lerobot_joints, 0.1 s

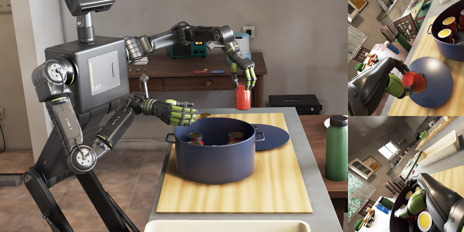R joints 28 10 -65 123 -45 -81 143, 463 50 1033, 75 65 -10, 66 -75 3, 86, tips 15 -4 124, 21 97 125, 4 97 125, -13 98 121, -28 98 106. L joints 117 84 -109 107 85 -60 15, 468 411 1025, 1 1 -100, -99 16 -1, 44, tips 15 -17 124, 24 -76 126, 7 -77 125, -10 -43 56, -22 -42 51. Torso joints 411. Base. Camera 1488 -1437 1634, -56 76 -33, 81 58 -5
{"right_j1.pos": 28.2, "right_j2.pos": 9.9, "right_j3.pos": -64.7, "right_j4.pos": 122.8, "right_j5.pos": -45.1, "right_j6.pos": -81.2, "right_j7.pos": 142.6, "right_grip.pos": 90, "right_thumb_x.pos": 15.3, "right_thumb_y.pos": -3.9, "right_thumb_z.pos": 124.3, "right_index_x.pos": 20.7, "right_index_y.pos": 97.2, "right_index_z.pos": 125.2, "right_middle_x.pos": 3.9, "right_middle_y.pos": 97.1, "right_middle_z.pos": 125.3, "right_ring_x.pos": -12.7, "right_ring_y.pos": 98.0, "right_ring_z.pos": 121.2, "right_little_x.pos": -27.9, "right_little_y.pos": 98.3, "right_little_z.pos": 105.5, "left_j1.pos": 117.0, "left_j2.pos": 84.2, "left_j3.pos": -109.3, "left_j4.pos": 107.3, "left_j5.pos": 84.7, "left_j6.pos": -60.1, "left_j7.pos": 15.5, "left_grip.pos": 46, "left_thumb_x.pos": 14.8, "left_thumb_y.pos": -17.4, "left_thumb_z.pos": 124.4, "left_index_x.pos": 24.3, "left_index_y.pos": -76.1, "left_index_z.pos": 125.6, "left_middle_x.pos": 6.8, "left_middle_y.pos": -76.5, "left_middle_z.pos": 125.3, "left_ring_x.pos": -10.1, "left_ring_y.pos": -43.4, "left_ring_z.pos": 55.7, "left_little_x.pos": -22.1, "left_little_y.pos": -41.6, "left_little_z.pos": 50.6, "t1.pos": 410.9, "forward.pos": 0.0, "left.pos": 0.0, "turn_left.pos": 0.0}

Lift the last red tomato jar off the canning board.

{"right_j1.pos": 33.6, "right_j2.pos": 12.8, "right_j3.pos": -64.8, "right_j4.pos": 121.0, "right_j5.pos": -29.4, "right_j6.pos": -66.1, "right_j7.pos": 142.2, "right_grip.pos": 90, "right_thumb_x.pos": 15.4, "right_thumb_y.pos": -4.2, "right_thumb_z.pos": 124.5, "right_index_x.pos": 20.7, "right_index_y.pos": 97.3, "right_index_z.pos": 125.2, "right_middle_x.pos": 3.9, "right_middle_y.pos": 97.4, "right_middle_z.pos": 125.1, "right_ring_x.pos": -12.6, "right_ring_y.pos": 98.2, "right_ring_z.pos": 121.2, "right_little_x.pos": -28.0, "right_little_y.pos": 98.5, "right_little_z.pos": 105.6, "left_j1.pos": 119.7, "left_j2.pos": 79.4, "left_j3.pos": -109.3, "left_j4.pos": 110.7, "left_j5.pos": 89.5, "left_j6.pos": -60.9, "left_j7.pos": 14.2, "left_grip.pos": 30, "left_thumb_x.pos": 16.0, "left_thumb_y.pos": -35.3, "left_thumb_z.pos": 121.2, "left_index_x.pos": 22.5, "left_index_y.pos": -67.2, "left_index_z.pos": 124.2, "left_middle_x.pos": 6.4, "left_middle_y.pos": -67.3, "left_middle_z.pos": 123.0, "left_ring_x.pos": -10.4, "left_ring_y.pos": -42.8, "left_ring_z.pos": 55.9, "left_little_x.pos": -21.7, "left_little_y.pos": -41.6, "left_little_z.pos": 50.6, "t1.pos": 410.6, "forward.pos": 0.1, "left.pos": -0.2, "turn_left.pos": 0.0}
